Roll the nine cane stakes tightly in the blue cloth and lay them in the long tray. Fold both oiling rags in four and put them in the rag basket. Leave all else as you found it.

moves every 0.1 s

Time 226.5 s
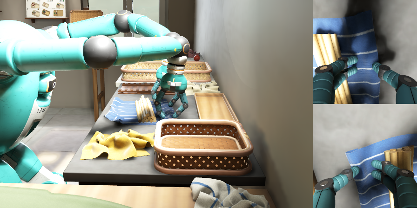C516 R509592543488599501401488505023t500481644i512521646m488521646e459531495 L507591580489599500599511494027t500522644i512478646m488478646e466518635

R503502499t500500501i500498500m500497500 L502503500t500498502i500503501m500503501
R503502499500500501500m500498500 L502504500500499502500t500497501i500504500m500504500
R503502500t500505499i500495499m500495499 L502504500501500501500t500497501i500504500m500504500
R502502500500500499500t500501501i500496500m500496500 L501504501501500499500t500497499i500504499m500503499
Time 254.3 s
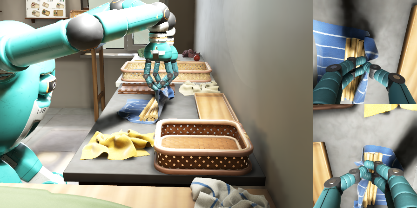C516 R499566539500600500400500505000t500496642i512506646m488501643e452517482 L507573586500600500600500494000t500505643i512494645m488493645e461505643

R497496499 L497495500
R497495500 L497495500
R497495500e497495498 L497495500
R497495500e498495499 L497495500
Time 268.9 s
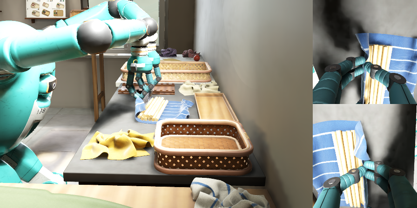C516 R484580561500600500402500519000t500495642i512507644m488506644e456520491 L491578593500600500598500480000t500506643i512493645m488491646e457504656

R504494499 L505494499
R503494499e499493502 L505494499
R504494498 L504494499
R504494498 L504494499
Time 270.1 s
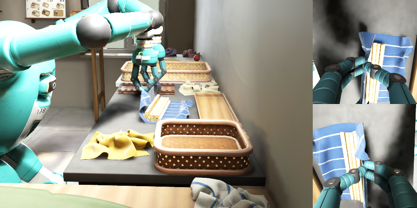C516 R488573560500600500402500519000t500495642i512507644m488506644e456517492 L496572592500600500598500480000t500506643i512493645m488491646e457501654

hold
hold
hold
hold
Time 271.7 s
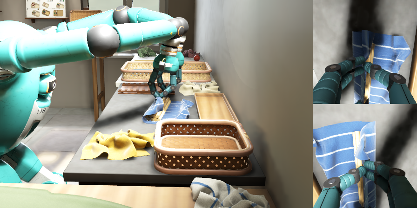C516 R502579557481598501404481519000t500495642i512507644m488506644e460524503 L509578589481598501596519481000t500506643i512492645m488491646e464513638

R508508499500500504500 L507509499501500504500
R507509499500500504500 L506509499501500504500
R505509499500500503500 L505509499500500503500
R504508499500500502500 L504508499500500502500
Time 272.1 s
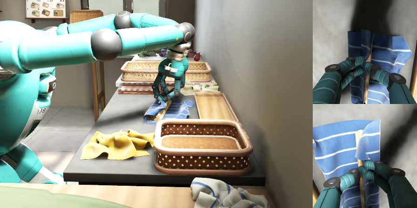C516 R504583557475597501405475519000t500495642i512507644m488506644e461528508 L511582588475597501595524481000t500506643i512492645m488491646e466519632

R504507499500500501500 L503507500500500502500
R503506499 L503506500
R502504499 L502504500
R501502500 L501502500
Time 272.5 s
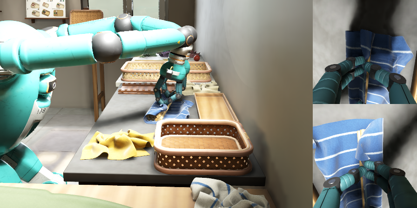C516 R505585556474597501405475519000t500495642i512507644m488506644e462529509 L512584588474596501595526481000t500506643i512492645m488491646e467521630

R500501500
hold
hold
R500500500
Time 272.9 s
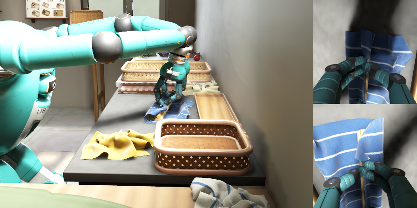C516 R505585556475597501405475519000t500495642i512507644m488506644e462529509 L512584588474597501595526481000t500506643i512492645m488491646e467521630

hold
L501501500
R501501500
R501502500 L501502500
R502502499 L502503500
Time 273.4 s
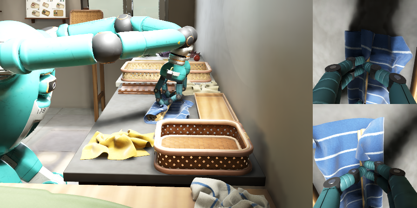C516 R506585556475597501405475519000t500495642i512507644m488506644e462530509 L513584588474597501595526481000t500506643i512492645m488491646e467522629

R503502499t500506498i500495499m500495499 L502502500t500492497i500507497m500508497
R503502499t500497501i500502501m500502501 L502501500t500502500i500500499m500501499
R503501499t500492503i500506502m500507502 L503501500t500508502i500495501m500496501
R503500499t500490503i500508502m500508502 L503501499t500510502i500493501m500494501
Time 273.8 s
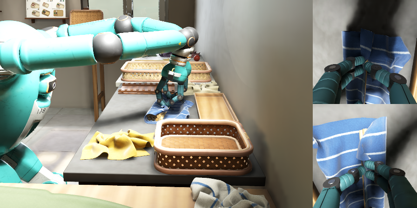C516 R507586556475597501405475519000t500492644i512508645m488508645e462530511 L514585588474597501595526481000t500508644i512491645m488491646e467523628

R503500500t500490502i500508501m500509501 L503501499t500510502i500492501m500492501
R503500500t500494501m500505501 L503500499t500506501
R503499500t500496500i500504500m500504500 L503499499t500504500i500496500m500496500
R503498499t500497500i500504500m500503500 L504498499500500499500t500503500i500497500m500497500
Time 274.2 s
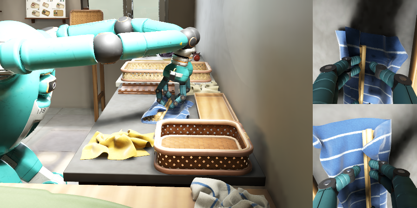C516 R508586556475597501405475519016t500482646i512516646m488516647e462530512 L515585588474597501595526481017t500518646i512484646m488484647e467524625

R504498499500500499500 L504497499t500502500
R504497499m500502500 L504496499500500498500i500498500m500498500
R504494500500500497500e500492500 L504494499500500497500t500501500
R503491500500500496500 L504491500500500496500
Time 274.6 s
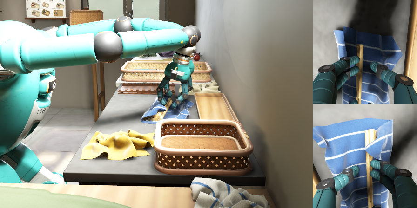C516 R510585556477597501405477519021t500480646i512519646m488518647e462529513 L517583587477597501595523481021t500520646i512482646m488481647e467523625

R503488499500500495500 L503489500500500495500
R502488499500500494500 L502488499500500494500
R501489500500500494500 L501489499500500495500
R500493500500500496500 L500493500500500497500
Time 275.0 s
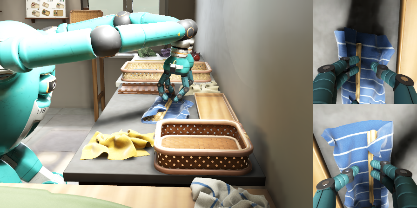C516 R511580555484599501403484519021t500480646i512519646m488519647e461525509 L518579587484599501597516481022t500520646i512481646m488481647e466518628

R500497500 L500497500499500498500
hold
L501500500500500500500
hold
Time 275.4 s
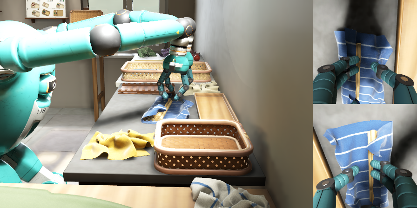C516 R511579555486599501403486519021t500480646i512519646m488519647e461524508 L518578587486599501597514481022t500520646i512481646m488481647e466517629

hold
R502500497500499499500 L501500500500499499500
R504500494500498498500t500499500m500501500 L502500500500498498500
R507500489500497497500 L504499499500497497500
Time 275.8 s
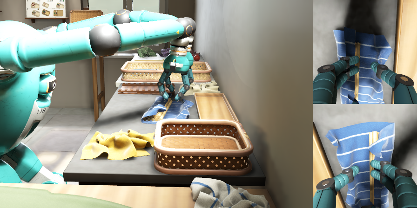C516 R512579554488599501402488518021t500480646i512519646m488519647e461524507 L519578587488599501598512482022t500520646i512481646m488481647e466517630

R510500485500496496500 L505499499500496496500
R511499482500496495500 L506499499500495495500
R511499482500495495500i500501500 L507499498500495495500t500501500i500499500m500499500
R511499482500495495500 L507499498500495495500
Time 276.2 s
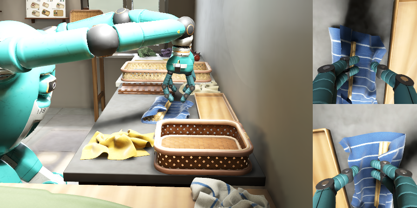C516 R517578547494600500401494511023t500479646i512519646m488520647e460524502 L522577586494600500599506489022t500520646i512481646m488481647e465516630

R510500484500495496500 L506499498500496495500
R508499488500497497500 L505499499500497497500
R505499493500498498500 L503499500500498498500
R503500496500499498500 L501500500
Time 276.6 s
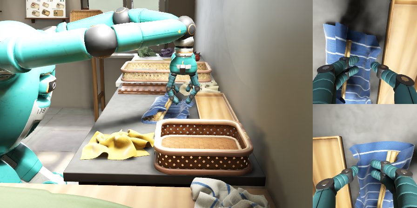C516 R520578541499600500400499506023t500479646i512520646m488520647e459524499 L524577586500600500600500494024t500521646i512480646m488480647e465515631

hold
hold
hold
R500503499500500501500 L501503498
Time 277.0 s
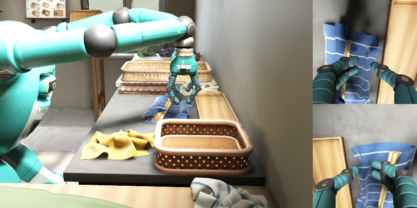C516 R520578541500600500400500506023t500479646i512520646m488520647e459524498 L524577586500600500600500494024t500521646i512480646m488480647e465515631

R502507498t500502500i500498500m500498500 L501507495500499500500t500499500m500501500
R504512495500500502500t500504498m500497499e502504504 L502511491t500496499i500503499m500503499
R505516494500500503500t500503500i500497500m500496500e502506506 L504514488t500497500i500502500m500503500
R505517494500500503500t500503499m500498499 L504516489t500495498i500503499m500503499
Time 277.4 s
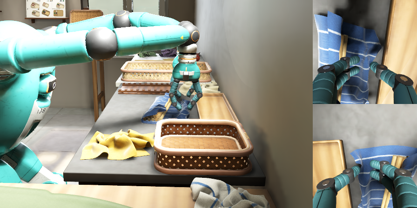C516 R522583539497600500400497506018t500482645i512518646m488517646e460526500 L525581582500600500600500495019t500519645i512482646m488482646e466518627

R504517495500500502500t500508497i500494498m500494498 L503516491t500500501i500501500m500501500
R503514497500500501500t500502500i500498500m500498500 L502512494t500496499i500503499m500503499
R501511498t500506499i500495499m500495499 L500510497t500502501i500499501m500499501
R500510500t500498501i500500501m500501500 L500509499i500500501m500499501
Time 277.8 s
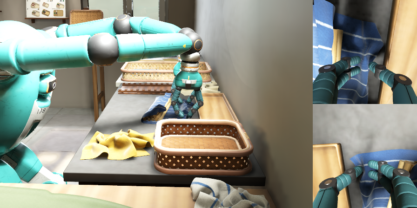C516 R523590537495600500400495506008t500488644i512513646m488513645e461530501 L526588579500600500600500495016t500517645i512483646m488483646e466522624

R500509500t500496502i500502501m500502501 L500509500i500499501m500499501
R500508500t500495502 L500507500t500501500
R500505500t500497501 L500505500
R500503500
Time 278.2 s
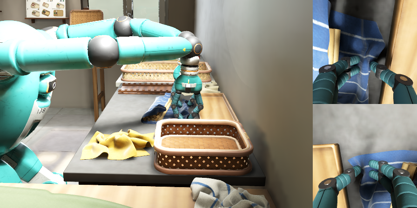C516 R523592538495600500400495506014t500484645i512516647m488515646e461532500 L526590579500600500600500495018t500518645i512483647m488483647e467523624

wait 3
Rt500500501i500499500m500499500 Li500501500m500501500
Lt500496499i500503499m500504499
Rt500499501m500499500 Lt500497500i500503500m500503500
R499502500t500506498i500495498m500495498 Lt500497499i500503499m500503499
R498502500t500512495i500490497m500490497 Lt500491497i500508498m500508498
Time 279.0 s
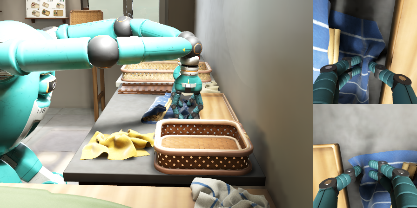C516 R523593538495600500400495505012t500485645i512514646m488514646e461532500 L526590579500600500600500495013t500515645i512485646m488486646e467523624

R498502500t500516493i500487495m500487495 Lt500485493i500512495m500512495
Rt500512494 Lt500486494i500511496m500512495
R499500500t500509496i500492497m500492497 Lt500490496i500509497m500510496
R498500500
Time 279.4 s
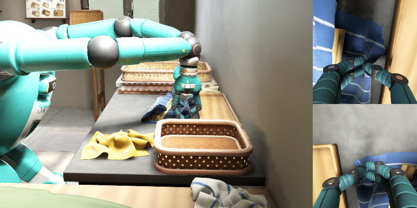C516 R522593538495600500400495505000t500494642i512507644m488507644e461532500 L526590579500600500600500495000t500507641i512492644m488493644e467523624

R498500500 L500501500t500492497
Rm500492497 Li500508497m500508497
Rt500509496 Lt500491496m500509497
Li500509497
Ri500492497m500491497
Lm500509496
Lt500490495i500509496
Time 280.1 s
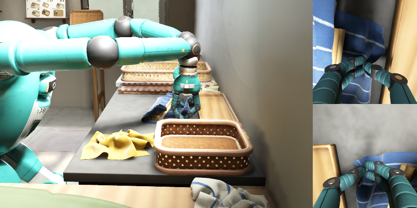C516 R522593538495600500400495506000t500494642i512506645m488507645e460532499 L526591579500600500600500495000t500507642i512493645m488493645e467523624

Rt500510495m500491496
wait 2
R500499500 L500498500
R499498501 L499497500
R499496501500500498500 L498494500
R499494501 L498492500
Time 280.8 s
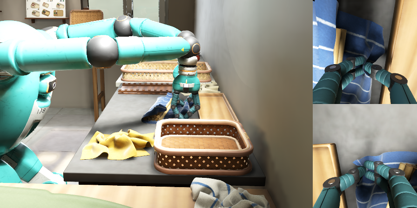C516 R521592538496600500400496505000t500494642i512506645m488507645e460531498 L525589579500600500600500495000t500507642i512493645m488493645e467522624

R499493501500500498500 L497490500
R499493502500500498500 L496490501
R499493501500500498500 L494489501e497487505
R497494502 L492489500
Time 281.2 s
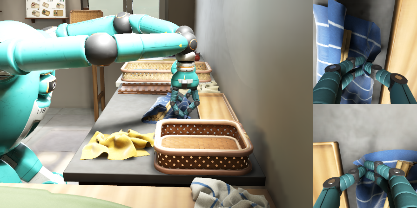C516 R521589538499600500400499505000t500494642i512506645m488507645e460529496 L523585579500600500600500495000t500507642i512493645m488493645e466518626

R496494502 L490488500
R496494502 L489488501
R497493502 L489487501
R497494502e498491499 L489488500
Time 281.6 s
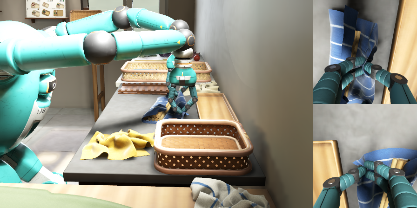C516 R519586539500600500400500505000t500494642i512506645m488507645e459528495 L519580580500600500600500495000t500507642i512493645m488493645e465513630

R496494502e498493498 L489488500
R496495501 L490490501
R497497501500500500500 L493492500
R499498501 L496495500
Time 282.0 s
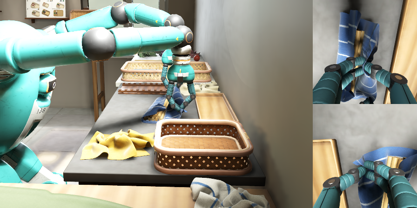C516 R518584540500600500400500505000t500494642i512506645m488507645e459526495 L515575580500600500600500495000t500507642i512493645m488493645e463509633

R500498500 L498497500
R500499500
hold
hold
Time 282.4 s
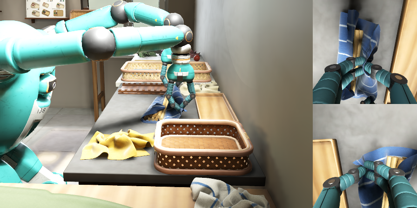C516 R518584540500600500400500505000t500494642i512506645m488507645e459526495 L514574580500600500600500495000t500507642i512493645m488493645e463508633

hold
hold
hold
R502501500 L503501500500500499500
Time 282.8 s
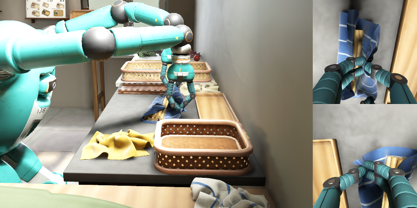C516 R518584540500600500400500505000t500494642i512506645m488507645e459526495 L514574580500600500600500495000t500507642i512493645m488493645e463508633

R504502500 L506502500500500497500
R506503500 L509504500500500495500
R507503499 L511505500500500494500
R507504499 L510506500500500494500
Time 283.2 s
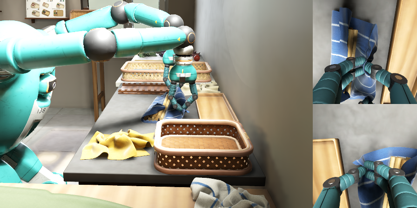C516 R520585540500600500400500505000t500494642i512506645m488507645e459527497 L518576580506600500600494495000t500507642i512493645m488493645e463509633

R505505500 L507507499500500494500
R501506500 L502508500499500495500
R498505500 L498508500499500497500
R496504500 L495507500500500498500
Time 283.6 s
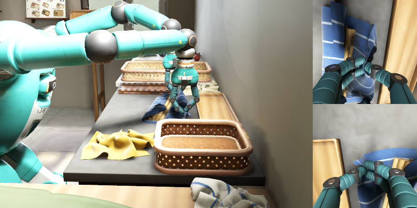C516 R521587540500600500400500505000t500494642i512506645m488507645e460528497 L519579580513599499599487495000t500507642i512493645m488493645e463509635

R495503500 L493507500
R495502500 L492506500
R495501500 L492506501m500509496
R495501500 L492506501
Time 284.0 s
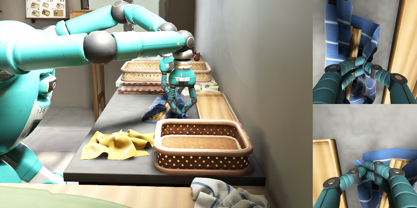C516 R519588540500600500400500505000t500494642i512506645m488507645e459528495 L517582580514599499599486495000t500507642i512493645m488493645e463508637

R495502500 L492506500
R496502500 L495506500500501501500
R498502500 L497506500500500502500
R501501500 L500506500500500504500
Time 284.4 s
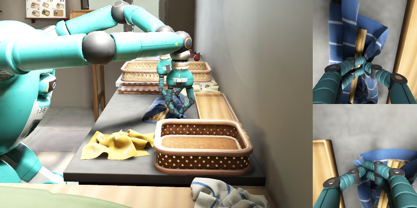C516 R517589540500600500400500505000t500494642i512506645m488507645e459528493 L514585580513599499599487494000t500507642i512493645m488493645e463509638

R502501500 L503505500500500505500
R503501500 L504504500500500504500
L503503500
L502502500500500501500
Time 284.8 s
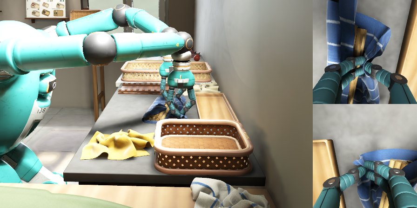C516 R518589540500600500400500505000t500494642i512506645m488507645e459529494 L515587580507600499600493494000t500507642i512493645m488493645e464512636

R500500500
hold
hold
R498497500 L500497500
R496494500 L500494500500500501500
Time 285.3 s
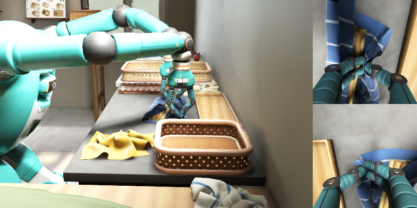C516 R518589540500600500400500505000t500494642i512506645m488507645e459529494 L515587580507600499600493494000t500507642i512493645m488493645e464512635

R493488499 L500491500500500502500
R490484499 L499488500500500503500
R489482499e496487491 L499486500500500503500
R489482500 L500486500501500503500
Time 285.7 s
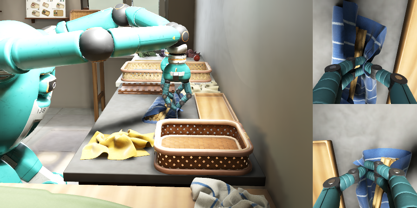C516 R514582540500600500400500505000t500494642i512506645m488507645e457525491 L515582580503600499600497494000t500507642i512493645m488493645e464511635

R489483499 L499487500
R489485499 L498490500500500502500
R491487499 L499491500
R492490500 L498492500
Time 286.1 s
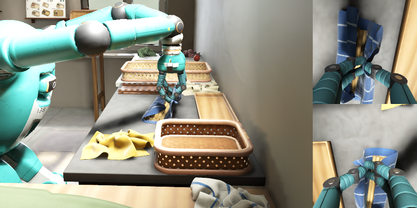C516 R510576539500600500400500505000t500494642i512506645m488507645e455521488 L514577580500600500600500494000t500507642i512493645m488493645e463509633

R492490500 L498493500
R492490500 L498494500
R492491500 L498495500
R493492500 L498495500
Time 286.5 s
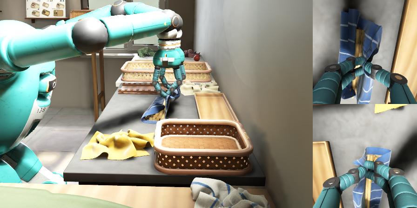C516 R506571539500600500400500505000t500494642i512506645m488507645e454519486 L513574580500600500600500494000t500507642i512493645m488493645e463508634

R494494500 L498496500
R496496500 L499497500
hold
hold
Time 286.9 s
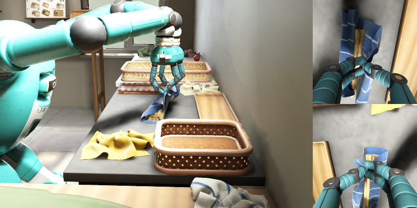C516 R504570539500600500400500505000t500494642i512506645m488507645e454518485 L513573580500600500600500494000t500507642i512493645m488493645e463507634

hold
hold
R504502500 L503501500500500499500
R510504500 L507503500500500497500
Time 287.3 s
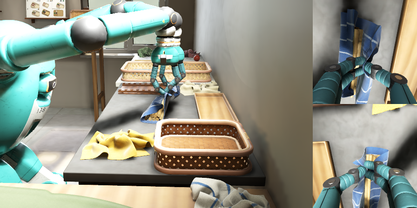C516 R505570539500600500400500505000t500494642i512506645m488507645e454518485 L513573580501600500600499494000t500507642i512493645m488493645e463507634

R516507500e503502509 L511505500500500496500
R520509500e504503512 L513506499500500495500
R521510500500500499500 L514507499500500494500
R521511500 L513506499499500494500
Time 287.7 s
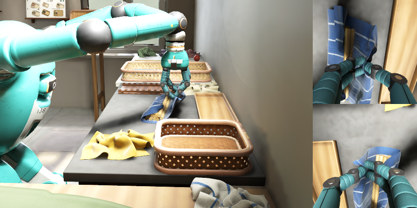C516 R514574539500600500400500505000t500494642i512506645m488507645e456520491 L520576579509600500599491494000t500507642i512493645m488493645e463509633

R518512500500500498500 L511508500499500495500
R515513500500500497500 L510509500500500495500
R514514500500500497500 L508509499500500495500
R514514499499500496500 L507509499500500495500
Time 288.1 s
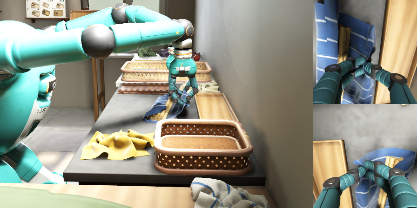C516 R521580539504600500400504505000t500494642i512506645m488507645e458524495 L524580579516599499598484494000t500506642i512493645m488493645e464510633

R512513500 L507509500500500496500
R510512500500500497500 L506508500499500496500
R507510500 L504506500
R503508500 L502505500
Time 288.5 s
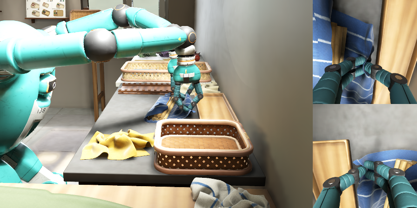C516 R525585539507600500400507505000t500494642i512506645m488507645e459527496 L526583579521598498598479495000t500506642i512493645m488493645e464512634

R500507500 L499505500
R498506500 L497506501501500501500
R496505500 L496506501501500502500
R495504500 L495507500500500503500
